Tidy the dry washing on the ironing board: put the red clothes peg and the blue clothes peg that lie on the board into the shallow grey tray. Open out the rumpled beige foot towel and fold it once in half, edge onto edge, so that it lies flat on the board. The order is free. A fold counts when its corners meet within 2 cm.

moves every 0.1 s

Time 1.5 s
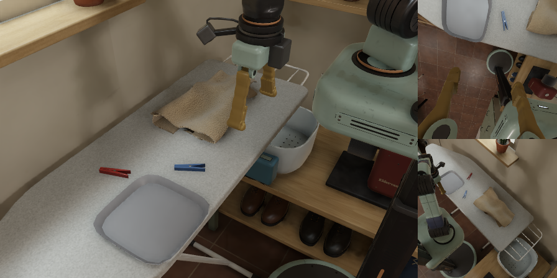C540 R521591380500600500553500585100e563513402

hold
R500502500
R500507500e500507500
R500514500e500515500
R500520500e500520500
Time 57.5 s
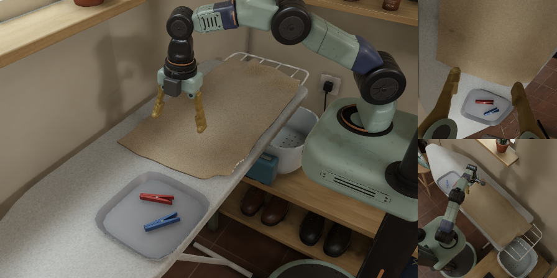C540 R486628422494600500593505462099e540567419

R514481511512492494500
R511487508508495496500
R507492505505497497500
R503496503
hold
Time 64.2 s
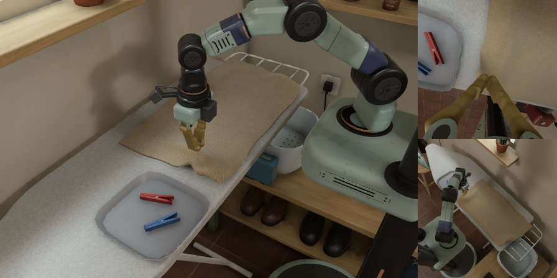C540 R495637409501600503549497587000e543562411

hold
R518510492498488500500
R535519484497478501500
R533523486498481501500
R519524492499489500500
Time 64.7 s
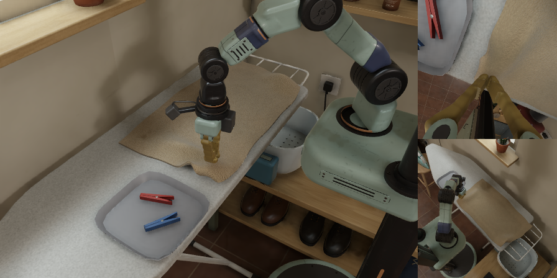C540 R504642405500600501532499595000e548557410

R507527497499495499500
R501526499
R499516496
R500505491
R499505488
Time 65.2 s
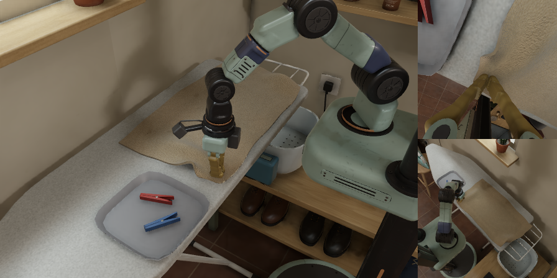C540 R507651403499600500525500597000e545560409

R498504486
R498504489
hold
hold
hold
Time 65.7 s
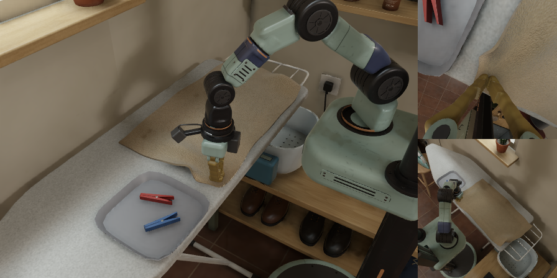C540 R507651400500600500525500597000e545560407

R500484499
R502467504500502500500
R509469518500505500500
R516482534500508500500
R520493545500511499500
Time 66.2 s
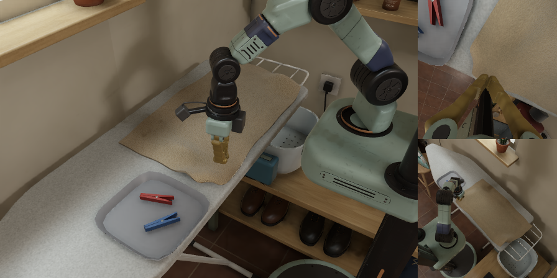C540 R510641406499600500531500595000e552553411

R522499549500512499500
R522501551500512499500
R522501551501512500500
R523500551501512500500
R523500551501512499500
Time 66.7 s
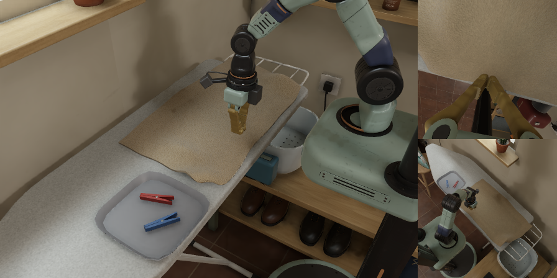C540 R521641432499600499551502586000e559549423

R523501551501512499500
R523501551502512499500
R523501551502512499500
R523501550502512499500
R523501551501512499500
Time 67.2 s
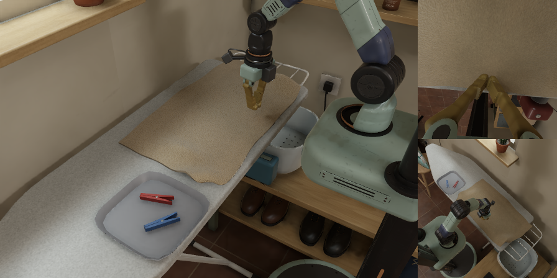C540 R532642459499600499568501574000e563550435

R524501551501512499500
R523501551502512499500
R523501551502512499500
R523501550501512499500
R522502548501511500500
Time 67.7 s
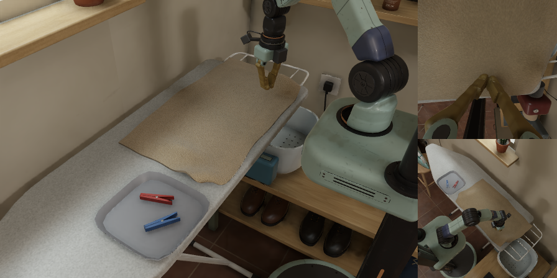C540 R544643485500600499582501558000e566556449

R516509535501509500500
R510516521502505499500
R504522509502502499500
R500522502
R495515492
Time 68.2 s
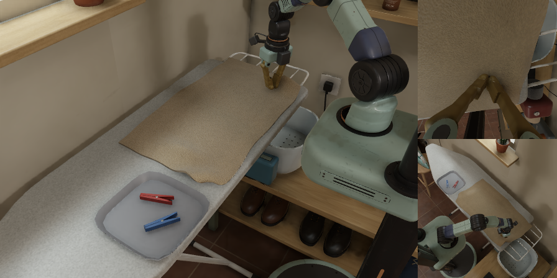C540 R548651495500600500586500551000e567564457

R491505484
R487503478
R486503477
R486503477
R487503478
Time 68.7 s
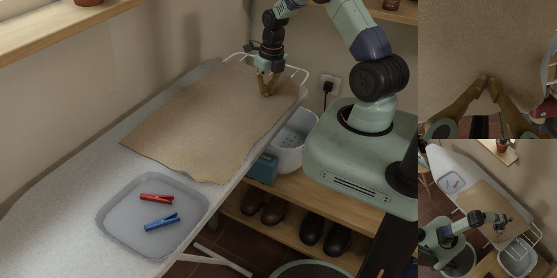C540 R543652486500600501586499551000e564561452

R492503485
R496503493
hold
hold
R498482498499501500540
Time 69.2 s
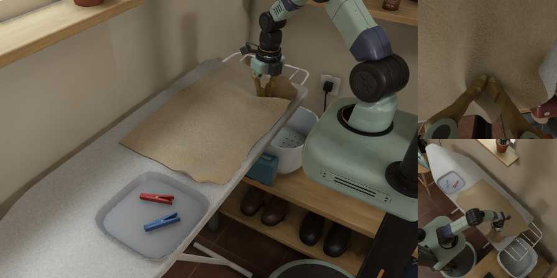C540 R541652483500600501586500551000e563560450

R498463499499503500540
R498460506502510499540
R498470512503518498540
R497481519505526497540
R495489523506531496540
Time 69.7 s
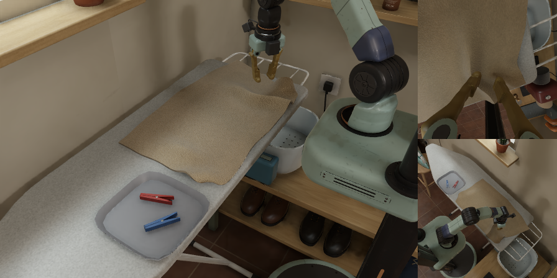C540 R540636487503600505596496529039e565556447

R495492524508534497540
R495492524509534498540
R496492524510534498532
R496493524510533499500
R496494522510530500500
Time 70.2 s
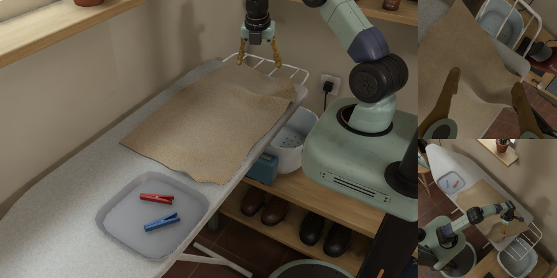C540 R538632500513598515594492467100e560563451

R496494519509526501500
R497495515508521501500
R497496512506516501500
R498497508504511500500
R499499505503507500500
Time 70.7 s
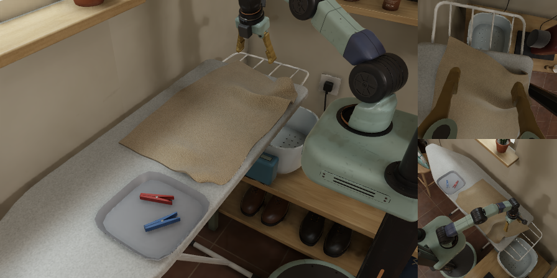C540 R536630507519596521576499435100e556571455

hold
R500500501
hold
hold
R499518497494503506500
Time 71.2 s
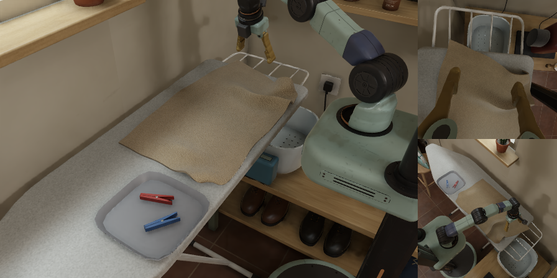C540 R536630508519596522575500433100e556572455

R498535494488506512500
R498543493486507514500
R497540494487506513500
R498533496492504509500
R500524500498501503500
